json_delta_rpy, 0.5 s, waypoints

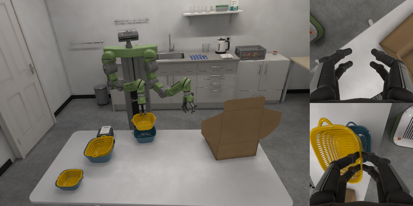R 476 153 211, 25 5 -97, -95 -16 -26, 0, tips 18 -8 146, 18 4 146, -18 5 146, -18 -7 146. L 422 549 200, 15 14 -98, 55 81 20, 45, tips 19 31 147, 18 -30 147, -18 -30 146, -18 31 146. Base. Camera 1940 425 1102, -88 -10 -47, -8 99 -6

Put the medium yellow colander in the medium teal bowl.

{"right": {"position": {"x": 0.8, "y": -11.7, "z": -60.0}, "rotation": {"roll": 2.7, "pitch": 0.5, "yaw": 2.7}, "thumb": {"thumb_x": 0.1, "thumb_y": 19.5, "thumb_z": -11.1}, "index": {"index_x": 0.0, "index_y": -28.0, "index_z": -17.0}, "middle": {"middle_x": 0.0, "middle_y": -26.1, "middle_z": -16.0}, "ring": {"ring_x": 0.0, "ring_y": 28.8, "ring_z": -18.8}}, "left": {"position": {"x": -0.4, "y": -1.0, "z": 0.8}, "rotation": {"roll": 0.1, "pitch": 0.0, "yaw": 0.0}, "thumb": {"thumb_x": 0.0, "thumb_y": 0.1, "thumb_z": 0.0}, "index": {"index_x": 0.0, "index_y": -0.2, "index_z": 0.0}, "middle": {"middle_x": 0.0, "middle_y": 0.5, "middle_z": -0.1}, "ring": {"ring_x": 0.0, "ring_y": 0.3, "ring_z": 0.0}}, "base": {"forward": 0.0, "left": 0.2, "turn_left": 0.0}}
